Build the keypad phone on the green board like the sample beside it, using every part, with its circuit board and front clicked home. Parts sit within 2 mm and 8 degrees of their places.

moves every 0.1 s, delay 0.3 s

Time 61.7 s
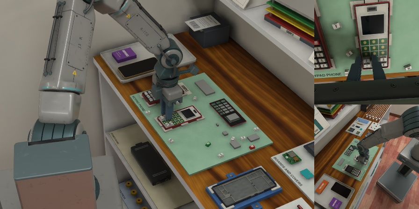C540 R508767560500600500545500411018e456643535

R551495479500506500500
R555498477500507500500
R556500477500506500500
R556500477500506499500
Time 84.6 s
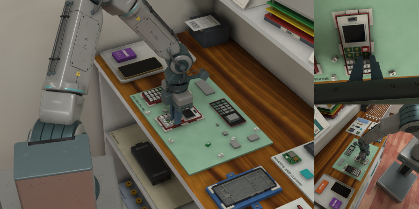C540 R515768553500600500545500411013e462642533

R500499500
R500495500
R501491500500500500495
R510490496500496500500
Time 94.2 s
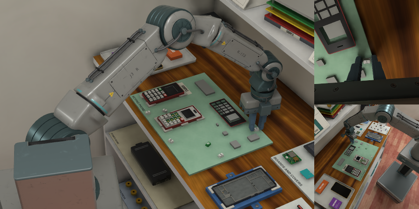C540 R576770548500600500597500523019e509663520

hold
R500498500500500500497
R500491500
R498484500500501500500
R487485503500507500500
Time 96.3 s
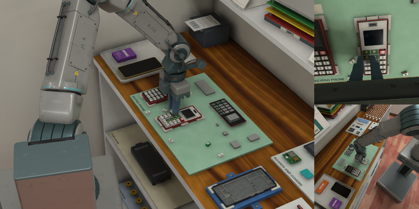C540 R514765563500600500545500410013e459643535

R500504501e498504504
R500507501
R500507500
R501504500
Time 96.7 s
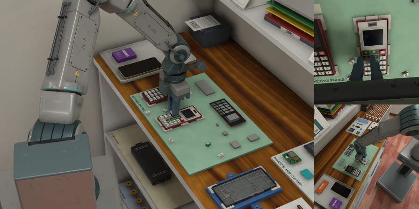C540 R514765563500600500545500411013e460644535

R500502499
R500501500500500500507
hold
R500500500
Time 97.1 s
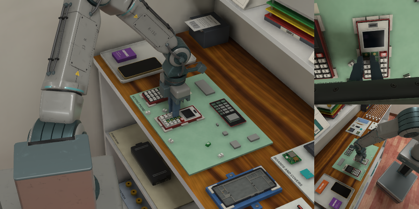C540 R514768563500600500545500411013e460645536

hold
R500499500
R500495500
R501491498500500500495
R507490489500499500500
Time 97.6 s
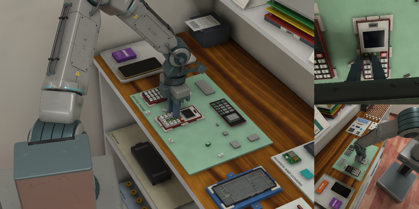C540 R514768563500600500545500411020e460645536

R516491478500497500500
R529493463500496500500
R536495452500495500500
R540497446500494500500
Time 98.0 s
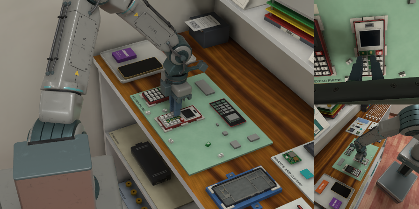C540 R516765560500600500546500411015e460644535

R540500445500494500500
R541503446500494500500
R538505448500494500500e535503482
R531507458500495499500e528506487
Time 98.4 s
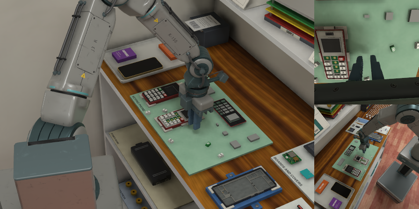C540 R531763540500600500553500415015e472639527

R521507471499497499500e521506490
R511506486e513504495
R504504495e506503499
R500502500500500500500e501502501
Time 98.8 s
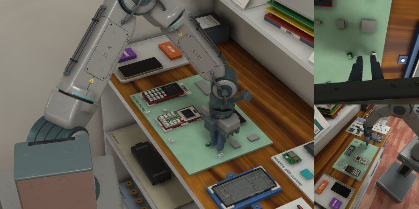C540 R546766520500600500559500419015e488641518

R499501501
hold
hold
R500505500
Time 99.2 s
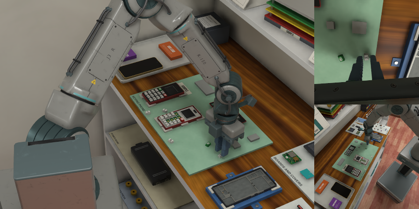C540 R547767519500600500559500419015e490641518

R500509500
R500509500
R500505500
hold
R500500500500500500493
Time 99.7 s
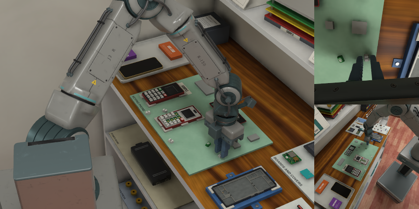C540 R547769519500600500559500419015e491643519

hold
hold
R500500499500500500497
hold
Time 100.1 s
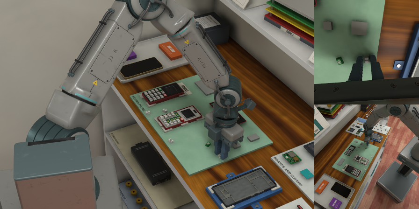C540 R547770519500600500559500419013e491643519

hold
R500498500
R500491500
R499484502500501500500
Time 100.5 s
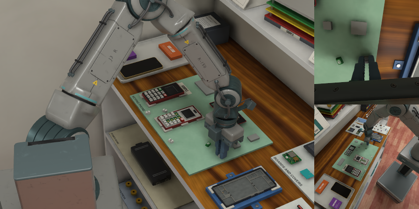C540 R547770519500600500559500419008e492643519

R493485508500510500500
R485490516500520500500
R477494526500533500500
R470495533500543500500
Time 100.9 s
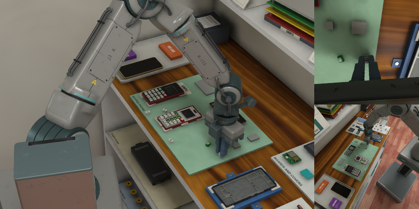C540 R547767519500600500559500419008e490641518

R466497537500548500500
R466499538500549500500e456509528
R467500537500549500500e456512527
R467500537500549500500e456513523
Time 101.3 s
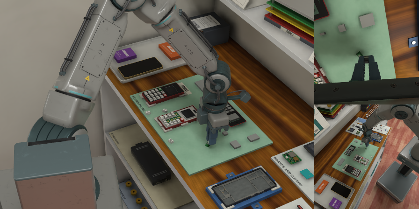C540 R538763528500600500520500402008e478640525

R466501537500549500500e456514520
R467502536500548500500e458516518
R474503529500539500500e468515514
R483505520500527500500e479512509
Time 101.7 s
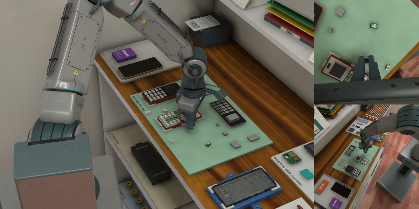C540 R522763546500600500444500417008e456647538

R492505510501514500500e490507505
R497504504501505500500
hold
hold
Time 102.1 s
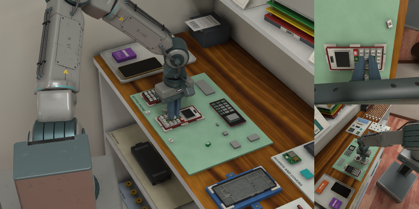C540 R513764556500600499413500451008e446651542

hold
R500503499
R500507499
R501508500
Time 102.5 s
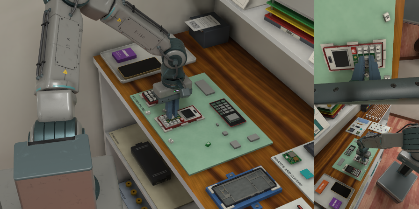C540 R512765557500600500411500455008e445652543

R501505500
R500502500
R500501500500500500507
R500500500
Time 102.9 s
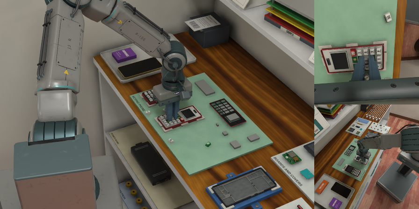C540 R512768557500600500411500455008e446653543

hold
hold
hold
R500495500
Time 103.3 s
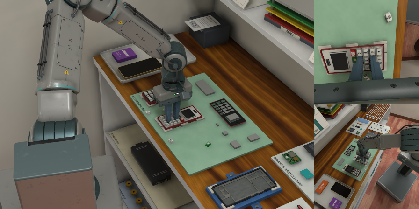C540 R512768557500600500411500455015e447653543

R500491501500499500500
R497490506500492500500
R494493513500484500500
R490498522500473500500
R488501527500466500500
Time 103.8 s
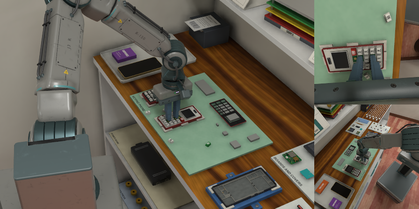C540 R512766557500600500411500454015e446652543

R490504524500470500500
R494505517500478500500
R497505508500488500500
R499504503
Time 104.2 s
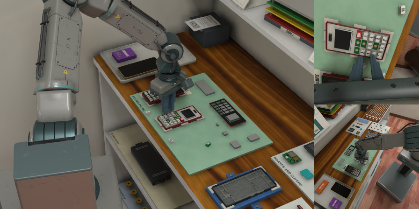C540 R509765565500600500432500427015e445651542

hold
hold
hold
hold
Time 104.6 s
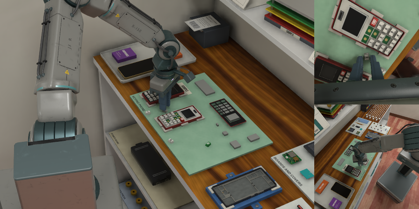C540 R507767569500600500449500414015e446652542

R500504500
R500508500
R500508500
R500505500
R500502500
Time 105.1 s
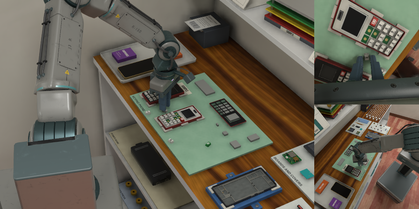C540 R507767570500600500448500414015e446652543

R500501500500500500493
hold
hold
hold
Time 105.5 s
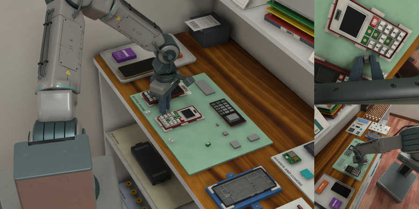C540 R507770569500600500448500414015e446653543

R500498500
R500491500500500500497
R500485499500498500507
R501487497500488500500e499491494
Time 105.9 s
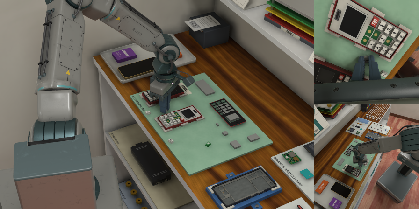C540 R507770570500600500448500414008e446654544

R501494495500475500500e505491494
R501498493500459500500e512487491
R502498490500447500500e518483487
R502498488500441500500e521483484
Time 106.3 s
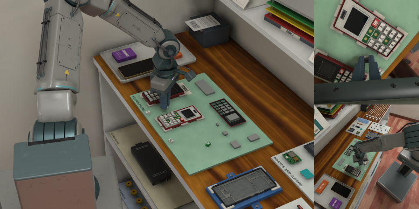C540 R507766569500600500458500409008e446651542

R502498488500440500500
R502498488499440500500
R502499488499440500500
R502499489500439500500
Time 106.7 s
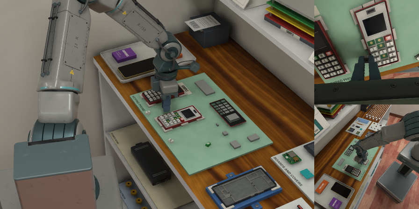C540 R508765565500600500532500405008e452644537

R502499489500439501500
R502499488500440500500
R502500489500442500500e519491485
R501500491500453500500
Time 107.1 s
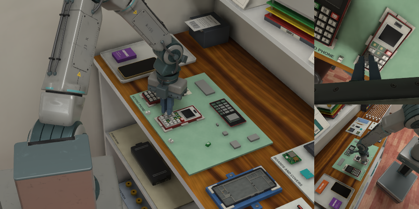C540 R509764560500600500593500463008e462638529

R501501494500467500500
R500502497500482500500
R500502499
R500502500
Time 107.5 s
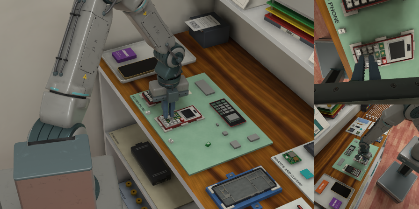C540 R509764556500600500593500536008e470634523

hold
hold
hold
R499502500
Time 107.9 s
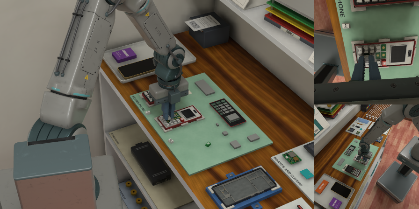C540 R509765555500600500589500545008e472634522

R500505500
R500505499
R500504500
hold
R500501500
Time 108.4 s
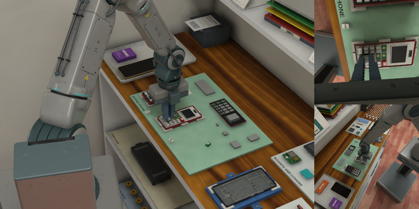C540 R509766555500600500589500545008e473635522

hold
hold
R500499500
R500498500
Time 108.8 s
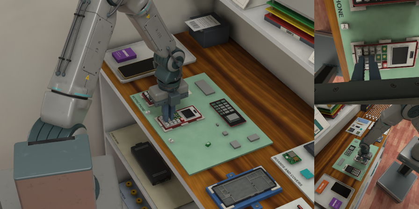C540 R509767555500600500589500545008e473635523

R500499500
R500501500
hold
hold
hold
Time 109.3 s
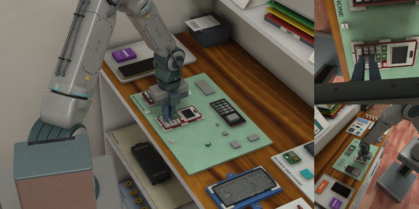C540 R509767555500600500589500545008e473635522

R500500499500500500510
R500500500500500500507
R500500500
hold
R500498500
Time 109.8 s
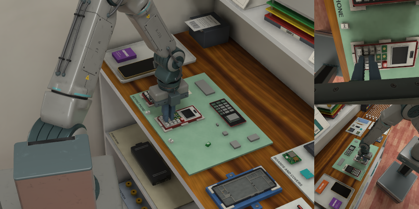C540 R509767555500600500589500545016e473635522

R500494500
R505491495500498500505
R513491488500495500500
R526494478500490500500
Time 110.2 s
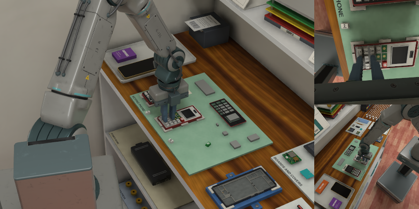C540 R509766555500600500589500545015e472635522

R538497468500486500500
R545501462500483500500
R547503460500482500500
R541505465500484500500
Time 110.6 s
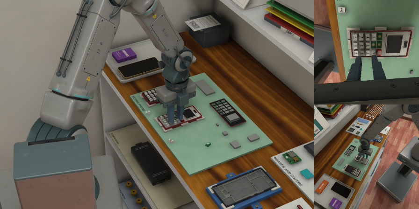C540 R519764547500600500583500556020e479633516

R531506473500489500500
R518506484500493500500
R508505493
R501503499
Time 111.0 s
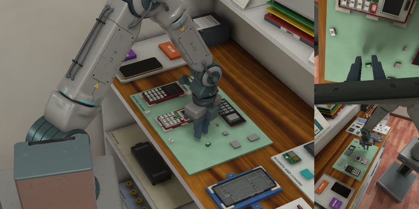C540 R535765534500600500570500572020e490634508

hold
hold
R500500500
hold
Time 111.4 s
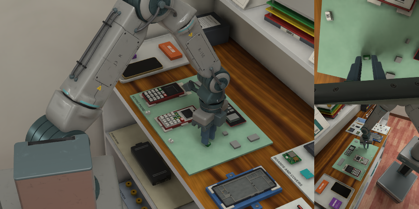C540 R538767531500600500567500575020e495636506

R500503500
R500507500
R500509500
R500507500
hold
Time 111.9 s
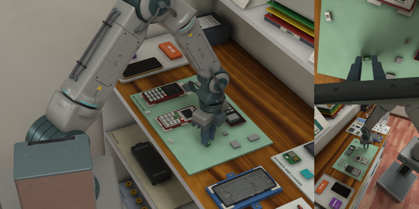C540 R538768531500600500567500574020e495636507

R500501500
R500501500500500500491
hold
R500500500500500500497
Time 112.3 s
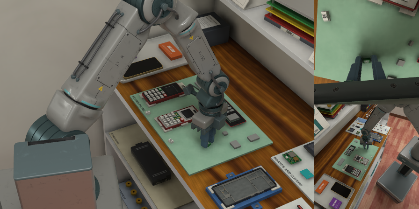C540 R538770531500600500567500574020e496637507

hold
R500495500
R500487500e490493499
R498484503500506500500e486491502
R493488510500516500500e485494508
R489493518500530500500
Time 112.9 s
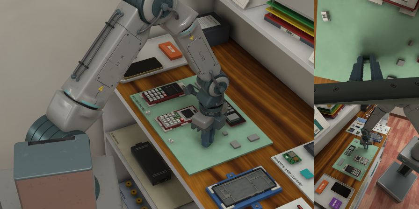C540 R538770531500600500567500574013e496637507

R484496526500543500500
R480497531499551500500
R479498533499554500500
R479499533500555500500
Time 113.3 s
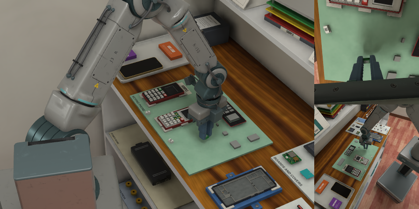C540 R536765535500600500582500558013e490635510

R479499532500555500500
R479500532500555500500
R479501533500555500500e465515527
R482502529500548500500e469516524
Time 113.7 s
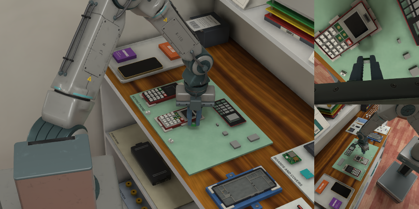C540 R527764548500600500599500486013e477637522

R486503521500537500500
R493504512500523500500
R497504505500510500500
hold
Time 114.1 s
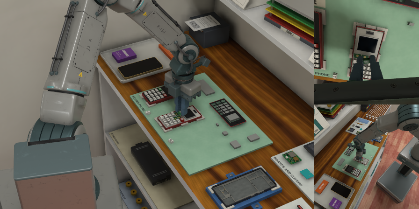C540 R519764561500600500563500422013e464643533

R500501500
hold
hold
hold
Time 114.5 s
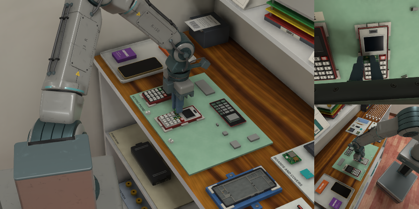C540 R517765564500600500545500411013e461645536

R500504500
R500507500
R500507500
R500504499
R500502499
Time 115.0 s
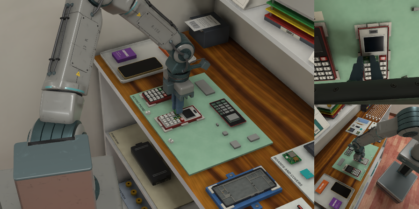C540 R517766564500600500545500411013e461646536

R500501500500501500507
hold
R500499500
R500495500
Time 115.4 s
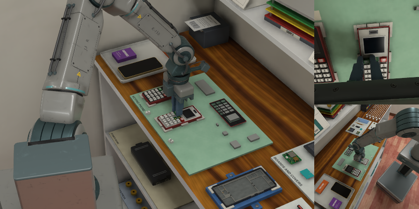C540 R517768564500600500545500411020e462647537

R500491498500501500495
R498490491500511500500
R496492480500524500500
R493495466500539500500
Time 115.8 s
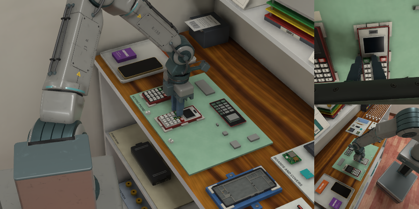C540 R517766564500600500544500410015e461646536

R491498456500550500500
R490501451500556500500e487492496
R491503452500555500500e489495498
R493505462499544500500
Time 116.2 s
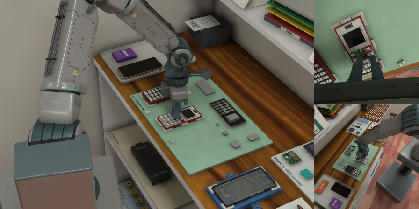C540 R515764554500600500505500400015e458642534

R495506474499531500500
R497506487500516500500
R499505495
hold
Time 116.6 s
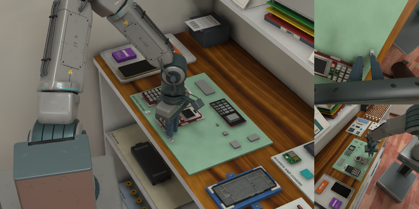C540 R511766535500600500436500423015e454640533

hold
hold
hold
R500505500
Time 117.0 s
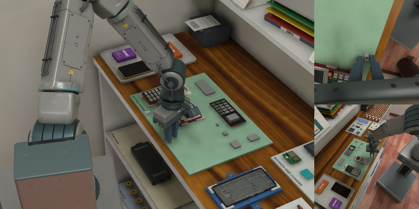C540 R511767534500600500432500426015e455641533

R500509500
R500508500
R500505500
hold
R500501500500500500493
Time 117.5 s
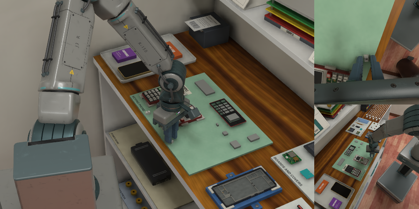C540 R511769534500600500433500426015e456642534

hold
R500498500500500500497
R500491500
R500484501500498500500
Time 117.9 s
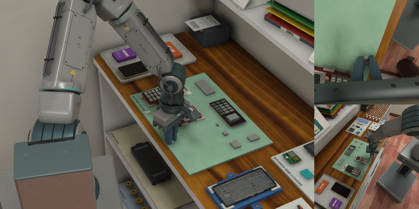C540 R511770534500600500432500426008e457642534

R500486504500489500500
R502493507500477500500
R504497512499462500500
R505497516500451500500
